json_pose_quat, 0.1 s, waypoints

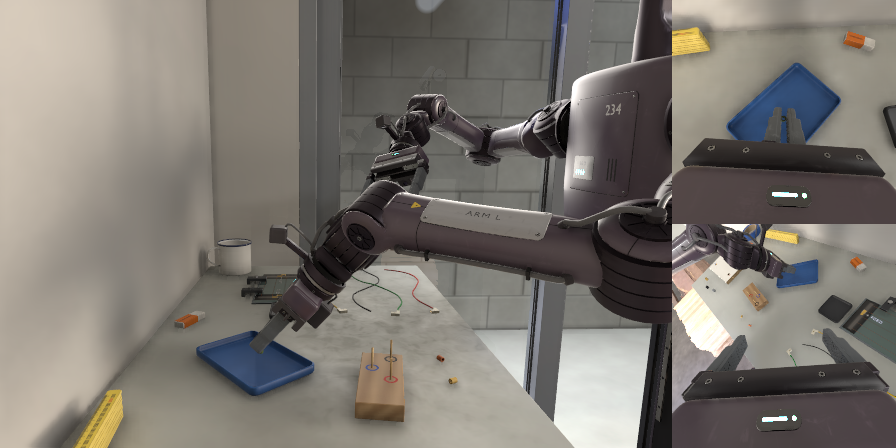R 462 -166 224, 36 66 -66, 73 -64 -24, 110. L 689 100 41, 64 -12 -75, -19 -98 0, 7. Camera 614 761 330, -5 -98 -17, -100 5 1
{"right": {"position": [0.462, -0.166, 0.224], "rotation": [0.265, -0.848, -0.332, -0.317], "gripper": 0.110}, "left": {"position": [0.689, 0.100, 0.041], "rotation": [0.033, 0.932, -0.088, 0.349], "gripper": 0.007}}

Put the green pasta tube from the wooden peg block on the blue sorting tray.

{"right": {"position": [0.462, -0.167, 0.224], "rotation": [0.264, -0.848, -0.332, -0.317]}, "left": {"position": [0.689, 0.100, 0.027], "rotation": [0.034, 0.932, -0.088, 0.351], "gripper": 0.006}}
